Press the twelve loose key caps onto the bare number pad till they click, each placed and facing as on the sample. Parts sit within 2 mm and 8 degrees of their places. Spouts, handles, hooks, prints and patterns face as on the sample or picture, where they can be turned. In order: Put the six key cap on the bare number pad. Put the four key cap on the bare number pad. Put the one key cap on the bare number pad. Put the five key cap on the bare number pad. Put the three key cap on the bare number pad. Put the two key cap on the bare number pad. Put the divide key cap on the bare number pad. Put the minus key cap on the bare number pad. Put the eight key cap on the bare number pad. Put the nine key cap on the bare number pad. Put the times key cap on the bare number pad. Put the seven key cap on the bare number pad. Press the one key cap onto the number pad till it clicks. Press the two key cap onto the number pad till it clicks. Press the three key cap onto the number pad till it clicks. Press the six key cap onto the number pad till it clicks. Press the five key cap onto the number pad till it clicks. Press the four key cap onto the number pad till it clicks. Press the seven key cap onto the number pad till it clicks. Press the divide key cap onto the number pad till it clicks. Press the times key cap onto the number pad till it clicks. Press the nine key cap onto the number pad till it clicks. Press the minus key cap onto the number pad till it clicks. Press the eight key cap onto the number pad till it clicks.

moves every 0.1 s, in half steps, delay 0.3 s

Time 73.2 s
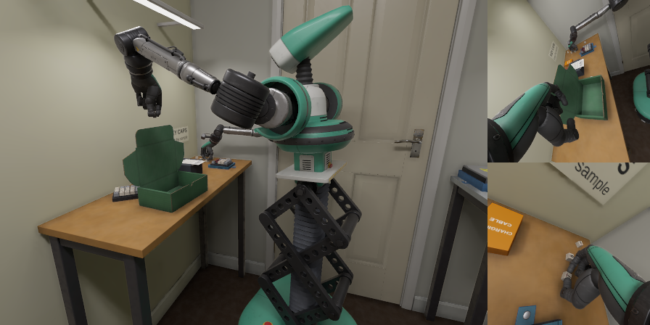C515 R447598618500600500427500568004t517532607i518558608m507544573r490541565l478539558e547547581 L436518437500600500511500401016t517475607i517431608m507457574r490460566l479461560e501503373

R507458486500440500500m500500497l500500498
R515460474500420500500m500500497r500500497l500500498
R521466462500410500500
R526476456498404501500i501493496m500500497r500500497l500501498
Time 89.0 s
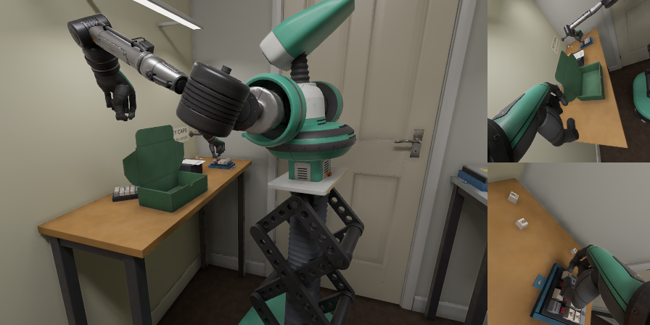C515 R465590601519598492536500593003t518533606i519559609m506545562r490543556l478542551e527534552 L426518411500600500510500401016t517475607i517431608m507457574r490460566l479461560e491503347

Rt500499500i500501500
Rt500498500i500502500
Rt500497500i500503500
Rt500497500i499506500m500499504r500498504l500499501
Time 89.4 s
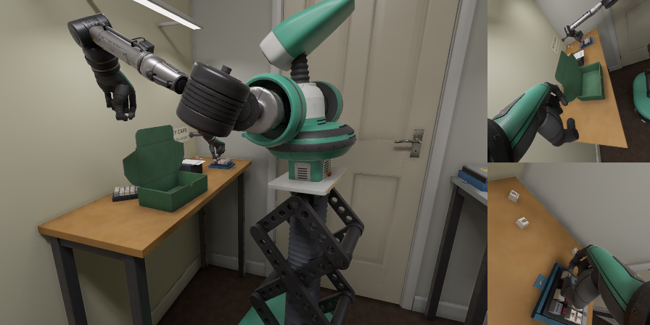C515 R465591601519598492536500593003t518533606i519558608m506545562r490543556l478542551e527534552 L426518411500600500510500401016t517475607i517431608m507457574r490460566l479461560e491503347

Rt500499500i499504500m500498507r500499503l500498505
Rm500499509r500498507l500499504
Rr500500504l500499503
Rm500501505r500500504l501500502
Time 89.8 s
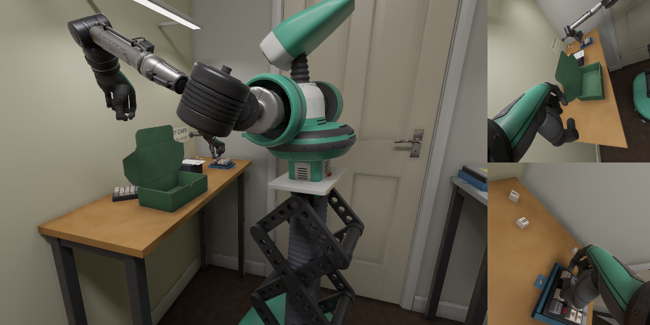C515 R465591601519598492536500593009t518530606i518564608m506543566r490542558l478540553e527534552 L426518411500600500510500401016t517475607i517431608m507457574r490460566l479461560e491503347

Rr500500502
Rr500500502l500500502
Rl500500502
Rr500500502
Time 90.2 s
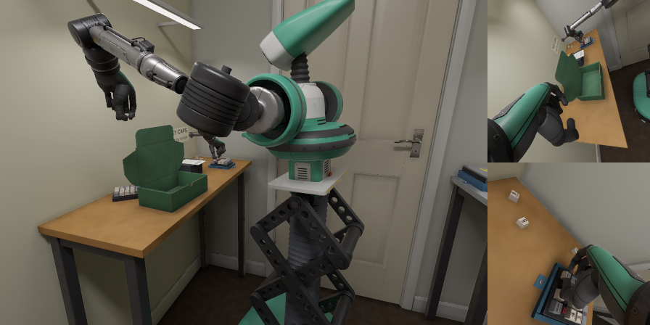C515 R465591601519598492536500593008t518530606i518564608m506544574r490541564l479540557e527534552 L426518411500600500510500401016t517475607i517431608m507457574r490460566l479461560e491503347

R502490499t499495500i499505499r500499501l500500502
R502474499500498500500r500499501
R502452493501488502500r500499501l501500501
R503430482501472504500t500498500
R508418465502458506500e572510560
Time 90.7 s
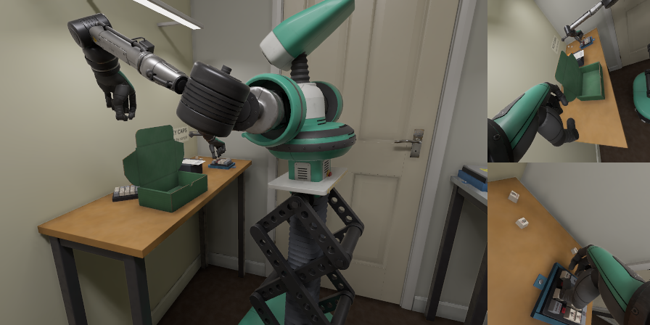C515 R465589601519598493535500594014t517527606i517568608m506544574r490541565l478540559e528534553 L426518411500600500510500401016t517475607i517431608m507457574r490460566l479461560e491503347

R516420440501450507500e577508556
R521430415501446507500
R523446393499442508500
R525462376498438510500
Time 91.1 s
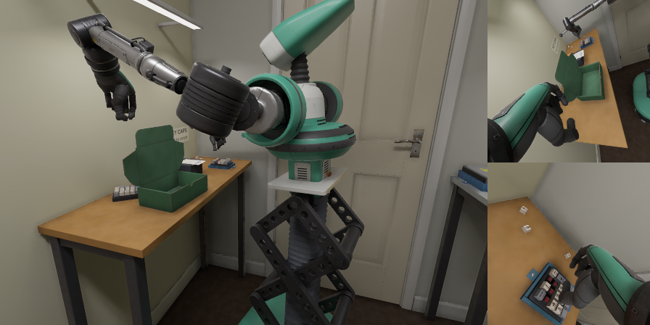C515 R467574594517599499511499599016t517525606i517569607m506544574r490540566l479540560e541536563 L426518411500600500510500401016t517475607i517431608m507457574r490460566l479461560e491503347

R527480366496436508500
R527490363495436507500e549516512
R526498365494436508500e542514510
R527500366494436508500
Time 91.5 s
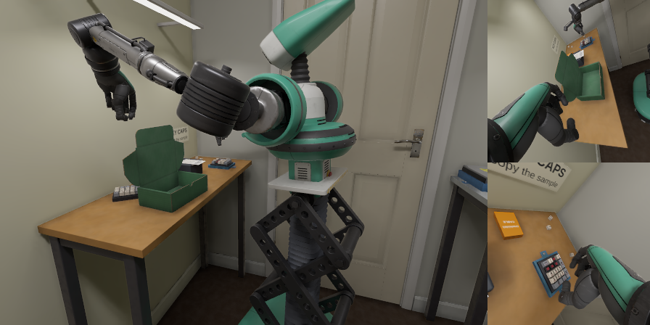C515 R471566571509599504470499595016t517525606i517569607m506544574r490540566l479540560e554540568 L426518411500600500510500401016t517475607i517431608m507457574r490460566l479461560e491503347

R525504373492440506500
R522500386491446505500
R517500411493458504500
R512500439494470502500
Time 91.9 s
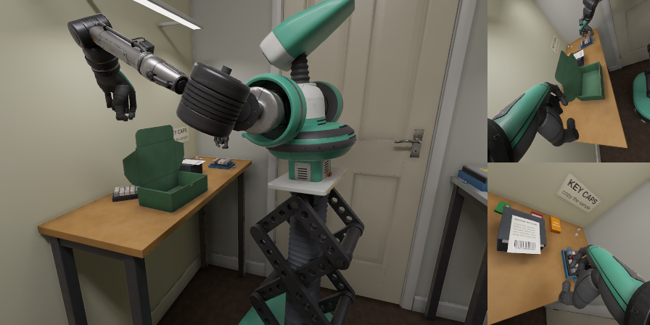C515 R477565545502600504433499574016t517525606i517569607m506544574r490540566l479540560e561543569 L426518411500600500510500401016t517475607i517431608m507457574r490460566l479461560e491503347

R506502466496482501500
hold
R499500498
hold
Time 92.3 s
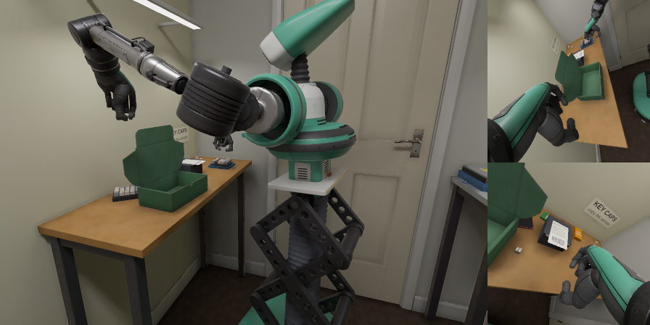C515 R480566531500600501418500557016t517525606i517569607m506544574r490540566l479540560e563545569 L426518411500600500510500401016t517475607i517431608m507457574r490460566l479461560e491503347

hold
hold
hold
B500500505
B501499515
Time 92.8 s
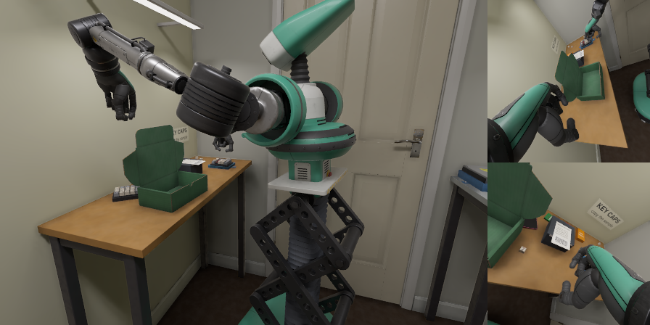C515 R480566531500600500417500556016t517525606i517569607m506544574r490540566l479540560e563545569 L426518411500600500510500401016t517475607i517431608m507457574r490460566l479461560e491503347

B501498528
B502496539
B502495550
B503494560
B503494569
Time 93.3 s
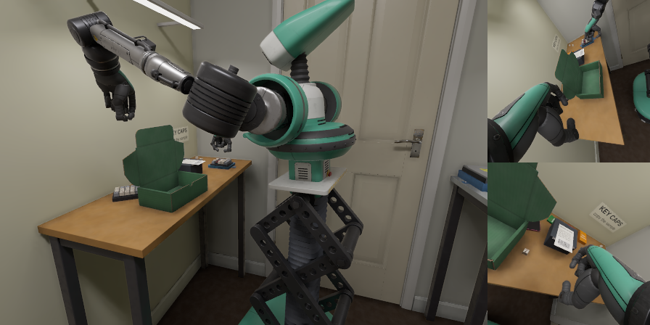C515 R476566528500600500414500552016t517525606i517569607m506544574r490540566l479540560e555545570 L429518405500600500516500401016t517475607i517431608m507457574r490460566l479461560e498503344

B504494575
B504494580
B504493583
B504492585
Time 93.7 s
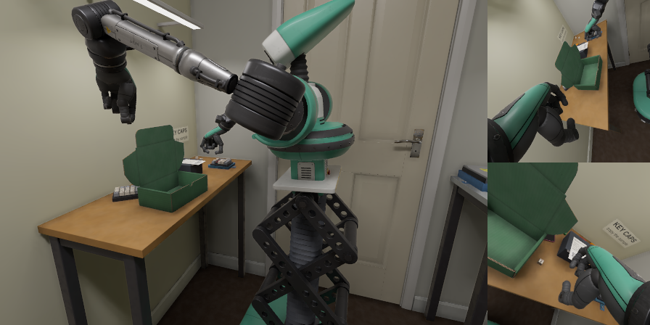C515 R465566515500600500407500536016t517525606i517569607m506544574r490540566l479540560e535545571 L440518387500600500532500405016t517475607i517431608m507457574r490460566l479461560e520503338

B504492584
B504493582
B503494578
B503494572
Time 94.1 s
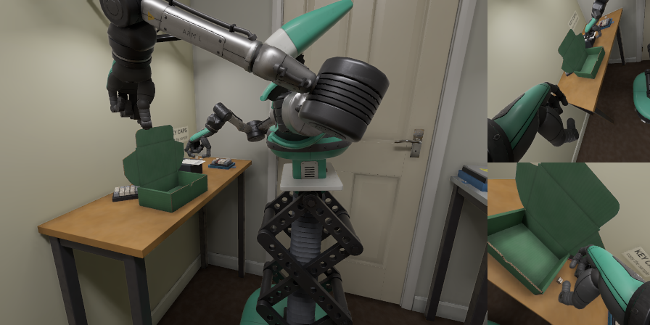C515 R454566496500600500401500514016t517525606i517569607m506544574r490540566l479540560e508545566 L459518365500600500553500415016t517475607i517431608m507457574r490460566l479461560e549503336

B503495563
B503495554
B502496544
B501497533
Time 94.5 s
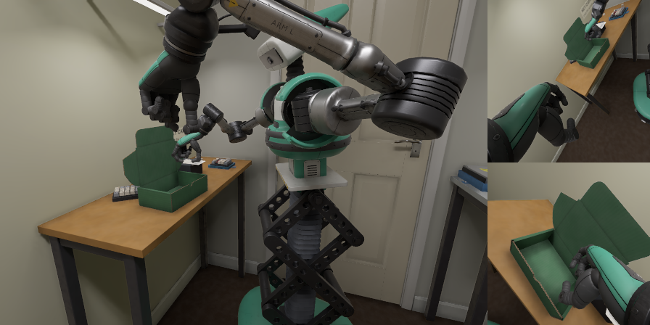C515 R448566476500600500400500493016t517525606i517569607m506544574r490540566l479540560e487545557 L480518349500600500570500429016t517475607i517431608m507457574r490460566l479461560e573503340

B501498520
B501499509
hold
hold
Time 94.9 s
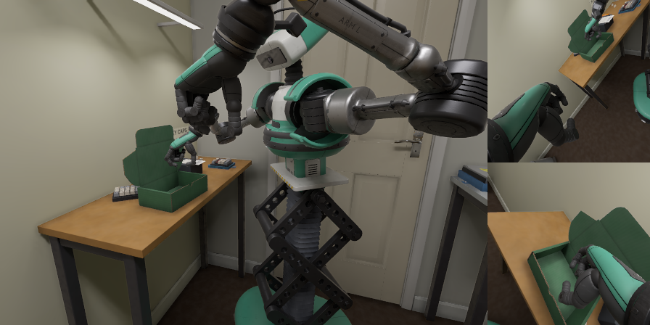C515 R446566466500600500402500481016t517525606i517569607m506544574r490540566l479540560e478545551 L493518343500600500578500437016t517475607i517431608m507457574r490460566l479461560e585503344

hold
hold
R500496500
R501482502
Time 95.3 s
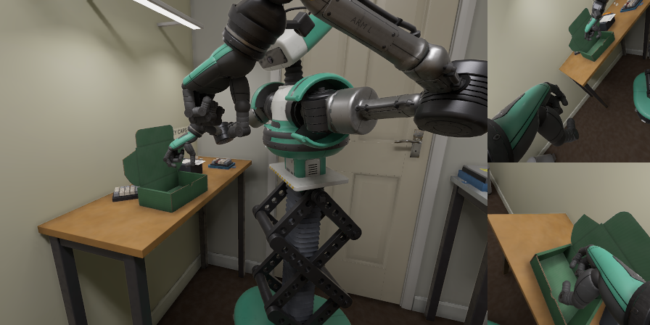C515 R446566465500600500402500480016t517525606i517569607m506544574r490540566l479540560e477545551 L494518343500600500578500438016t517475607i517431608m507457574r490460566l479461560e585503344

R500462503500502500500
R500428510500506500500
R499400521500508500500e469438500
R500382547500510500500e473396533
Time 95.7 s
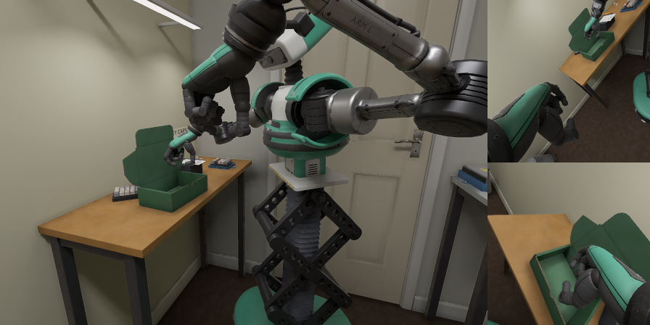C515 R446562465500600500402500481016t517525606i517569607m506544574r490540566l479540560e476544550 L494518343500600500578500438016t517475607i517431608m507457574r490460566l479461560e585503344

R499382574500512500500e495372566
R497394601500514500500e529378592
R497410619500514500500e559408599
R496434633500514497500e583444600
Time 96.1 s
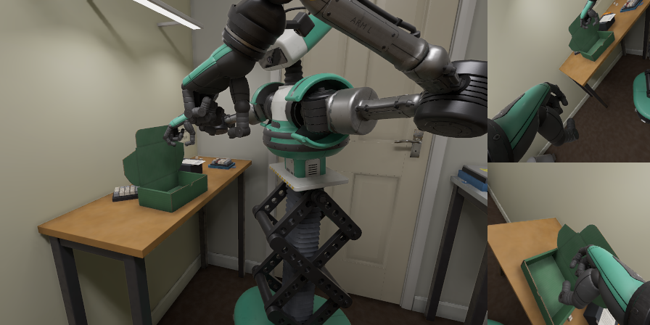C515 R446541473499600500401499488016t517525606i517569607m506544574r490540566l479540560e472527555 L494518343500600500578500438016t517475607i517431608m507457574r490460566l479461560e585503344

R495450639500514497500
R494466644500514500500
R496476646500512500500
R495484649502512499500
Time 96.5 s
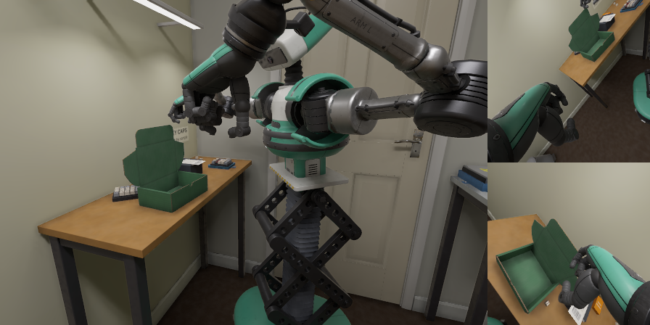C515 R444526499500600500400500498016t517525606i517569607m506544574r490540566l479540560e487513575 L494518343500600500578500438016t517475607i517431608m507457574r490460566l479461560e585503344

R495490649502514499500
R495496649501514502500
R494500647501514502500
R494502650501514502500
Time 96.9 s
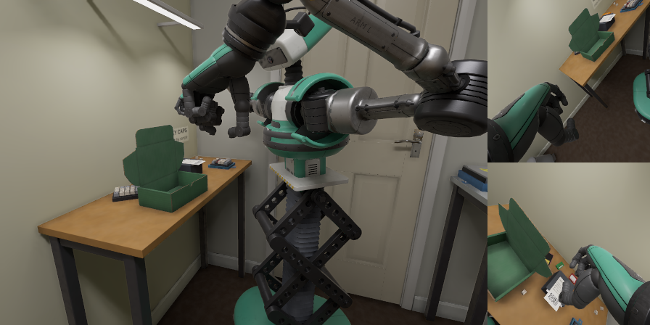C515 R443523528500600500400500506016t517525606i517569607m506544574r490540566l479540560e516506590 L494518343500600500578500438016t517475607i517431608m507457574r490460566l479461560e585503344

R494506650500514500500e584484495
R494512650500514500500e565494493
R494520647500514500500
R494532644503514500500
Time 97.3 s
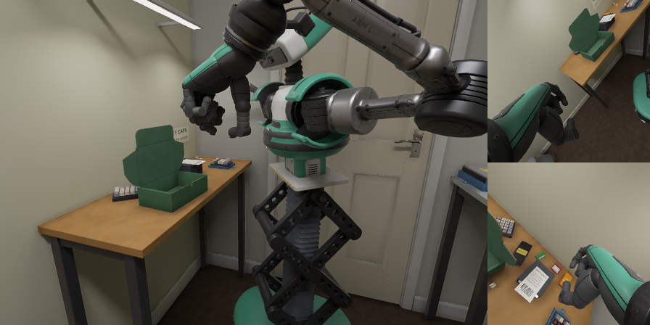C515 R442523558500600500401500515016t517525606i517569607m506544574r490540566l479540560e539500591 L494518343500600500578500438016t517475607i517431608m507457574r490460566l479461560e585503344

R495540642503516500500
R494554634501516502500
R493566630500514500500
R494584622502514499500
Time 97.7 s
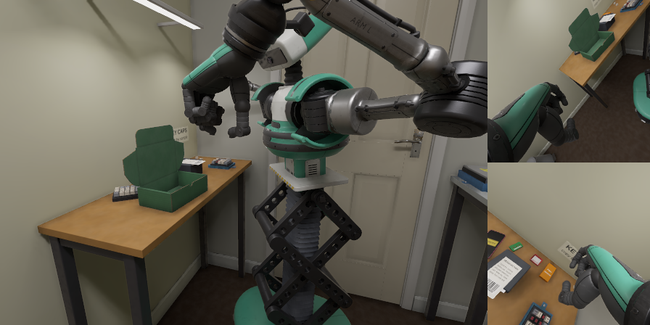C515 R441529587500600500403500525016t517525606i517569607m506544574r490540566l479540560e547499590 L494518343500600500578500438016t517475607i517431608m507457574r490460566l479461560e585503344

R494598609503514500500
R494614593501514502500
R494624578501514502500
R496634561500514500500e469520507
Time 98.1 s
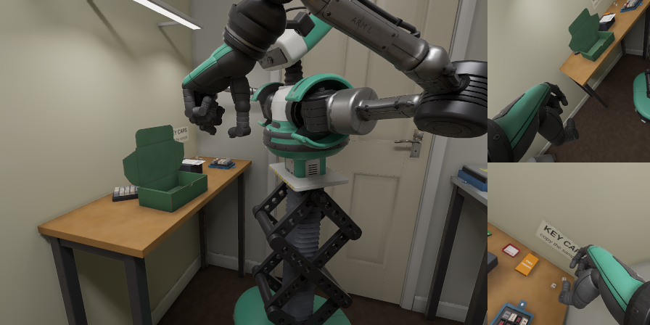C515 R440545612500600500406500535016t517525606i517569607m506544574r490540566l479540560e546500590 L494518343500600500578500438016t517475607i517431608m507457574r490460566l479461560e585503344

R494638543502512499500e464522506
R494634528502512499500e458522506
R496624514501512502500
R495596504501508502500
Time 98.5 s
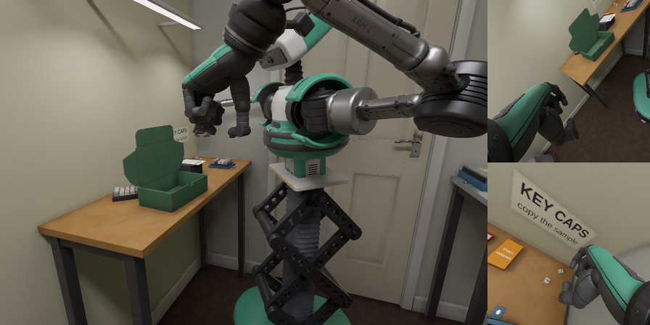C515 R439570626500600499410500543016t517525606i517569607m506544574r490540566l479540560e540503591 L494518343500600500578500438016t517475607i517431608m507457574r490460566l479461560e585503344

R497568500500506500500
R499534498
hold
hold
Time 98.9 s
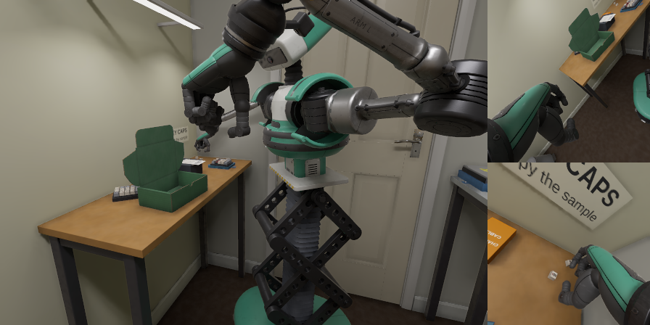C515 R439590628500600500413500548016t517525606i517569607m506544574r490540566l479540560e533506592 L494518343500600500578500438016t517475607i517431608m507457574r490460566l479461560e585503344

hold
R499500498
hold
hold
R499500498
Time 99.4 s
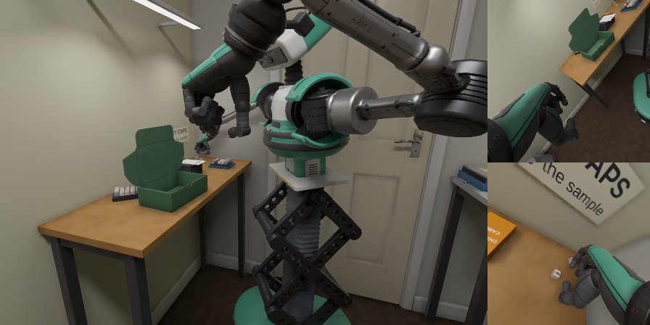C515 R439592628500600500413500549016t517525606i517569607m506544574r490540566l479540560e532506592 L494518343500600500578500438016t517475607i517431608m507457574r490460566l479461560e585503344

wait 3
R495502494500498500500
R490506488
R487510485500496500500
R490516488t500503500i500498500
R495522494t500505500i500495500
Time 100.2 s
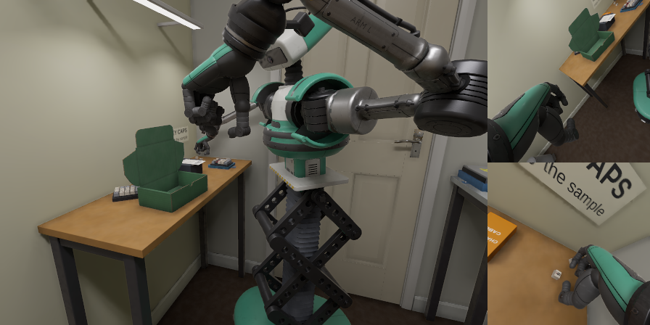C515 R438592627500600500412500548016t517525606i517569607m506544574r490540566l479540560e531507592 L494518343500600500578500438016t517475607i517431608m507457574r490460566l479461560e585503344

R497524497
R500520500i500495500
R500512500i500495500
R502506499t500501500i500495500
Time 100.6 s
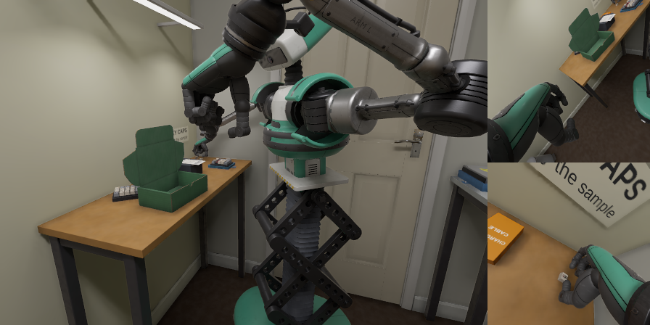C515 R437596625500600500412500547012t517528606i517566608m506544574r490540566l479540560e529508592 L494518343500600500578500438016t517475607i517431608m507457574r490460566l479461560e585503344

Rt500502500i500495500
R500500500t500503500i500495500
Rt500504500i500495500
Ri501495500
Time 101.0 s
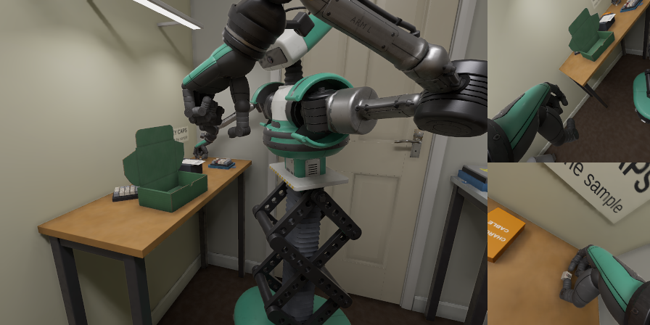C515 R437598625500600500412500547007t517530606i518561608m506544574r490540566l479540560e528508592 L494518343500600500578500438016t517475607i517431608m507457574r490460566l479461560e585503344

Rt500500499i500498499
Rt501503497i501496497m500500499r500500498l500500498
R500498500t501506496i501494495m500500497r500500497
R502484499500498500500i501494496l500500497
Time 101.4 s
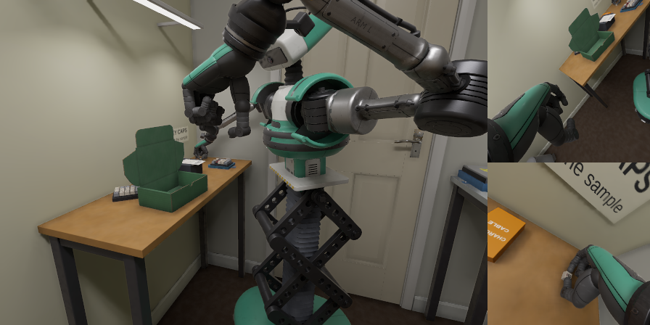C515 R436598625500600500412500547004t517532607i518558609m506544574r490540566l479540560e528508592 L494518343500600500578500438016t517475607i517431608m507457574r490460566l479461560e585503344

R503470497501492502500m500500497r500500497
R511456488501470502500m500500497r500500497l501500498
R521450478500448500500m500500497r500500497l501501498
R535456464500430500500m500500497r500500497l500501498e558508499
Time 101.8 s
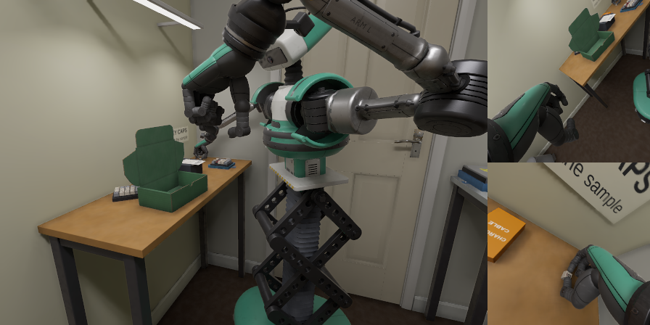C515 R437596625500600500411500546003t518532607i518558608m506544571r490540563l479540557e530507592 L494518343500600500578500438016t517475607i517431608m507457574r490460566l479461560e585503344

R546468449500422500500e558522499
R551480440500418500500m500500497r500500497l500500498
R554488437499416498500
R554496437499416498500m500500497r500501498l500501498
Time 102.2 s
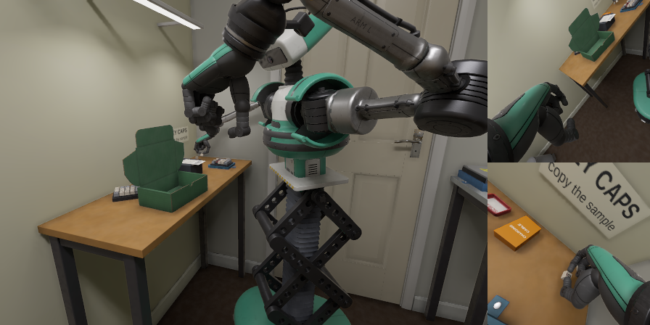C515 R442588620500600501401500512003t518533607i518558608m506544568r490540560l479541554e540508592 L494518343500600500578500438016t517475607i517431608m507457574r490460566l479461560e585503344

R554500437497416500500
R554500437497416500500
R554500437499416498500m500501499r499501499l500501499
R551502440499422498500
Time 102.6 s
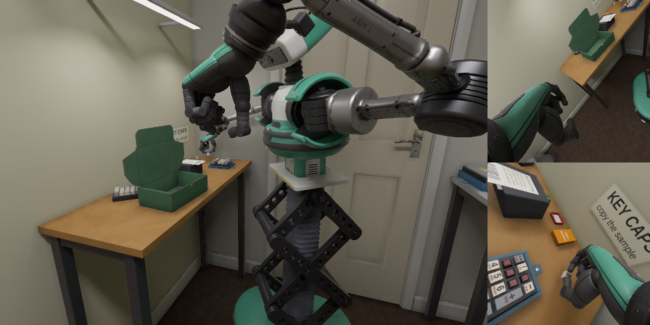C515 R452586607500600501410500456003t518533607i518558608m506544564r491541558l479541552e547512591 L494518343500600500578500438016t517475607i517431608m507457574r490460566l479461560e585503344

R545504448499430498500
R535504461499446498500r500502499
R525506474500462497500
R514506486500480497500
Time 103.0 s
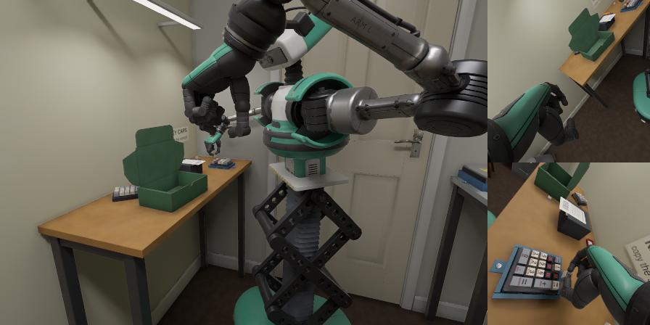C515 R463586595499600500446500416004t518533607i518558608m506545563r490542557l478542551e547513591 L494518343500600500578500438016t517475607i517431608m507457574r490460566l479461560e585503344

hold
hold
hold
hold
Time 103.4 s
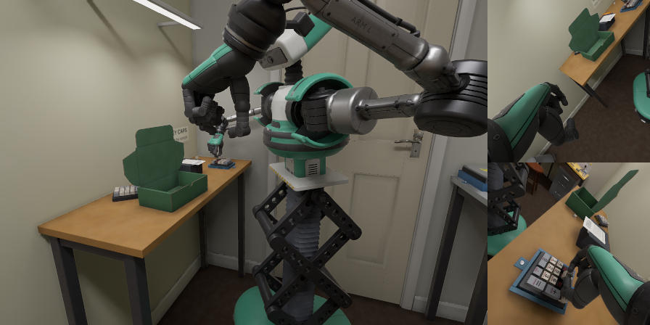C515 R467587591500600501467500406004t518533607i518558608m506545563r490543556l478542551e546513591 L494518343500600500578500438016t517475607i517431608m507457574r490460566l479461560e585503344

hold
R501498502
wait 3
R497504497500498500500
R495510494500494500500
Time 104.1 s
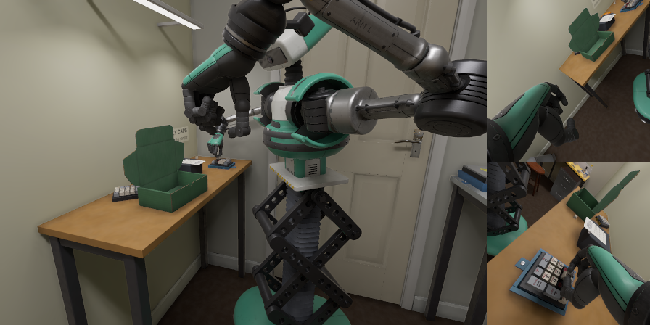C515 R467587591500600500467500406004t518533607i518558608m506545563r490543556l478542551e546513591 L494518343500600500578500438016t517475607i517431608m507457574r490460566l479461560e585503344

R496516495
R497516500
R500514500
R500512500
R500508500
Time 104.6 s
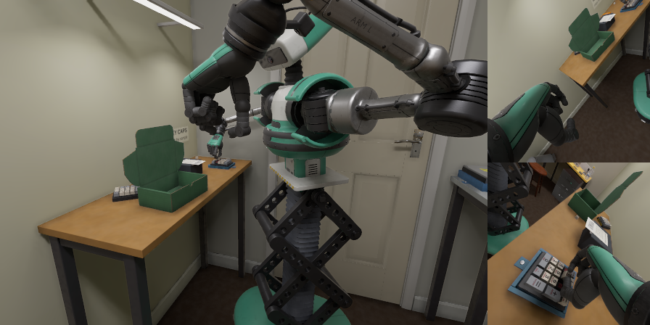C515 R467589590500600500469500405004t518533607i518558608m506545563r490543556l478542551e545514591 L494518343500600500578500438016t517475607i517431608m507457574r490460566l479461560e585503344

R500504500t499504498i501495497
Rt500501499i501498499
Rt500499500i500501500
hold
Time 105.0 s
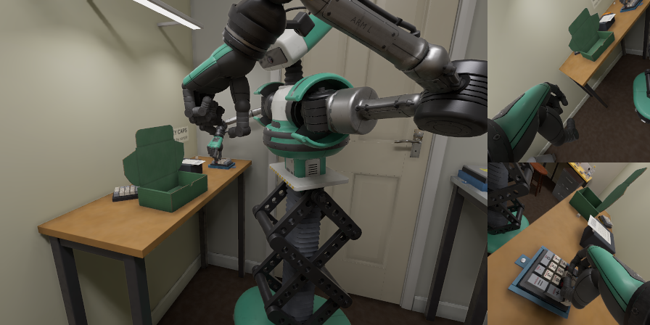C515 R466591590500600500469500405004t518533607i518558608m506545563r490543556l478542551e544514591 L494518343500600500578500438016t517475607i517431608m507457574r490460566l479461560e585503344

Rt500497500i499502500
R500500500t500496500i499505500m500499503r500498502l500499502
Rt500498500m500499507r500499504l500499503
Rm500498507r500498507l501498505
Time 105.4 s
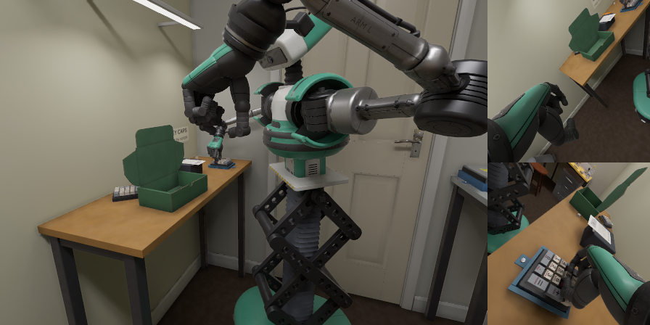C515 R466591590500600500469500405005t518532607i518559608m506545563r490543556l478542551e544514591 L494518343500600500578500438016t517475607i517431608m507457574r490460566l479461560e585503344

Rt500501500m500500506l500499503
Rm500500505r500500504l501497504
Rr500500502l501498503
Rr500500502l501499503
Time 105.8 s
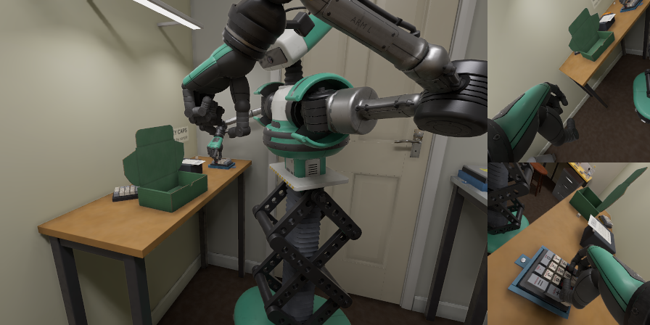C515 R466591590500600500469500405009t518529607i518564608m506543570r490541561l478541555e544514591 L494518343500600500578500438016t517475607i517431608m507457574r490460566l479461560e585503344

hold
Rr500500502
R498490501t499495500i499505499r500499501
R494476502500502503500
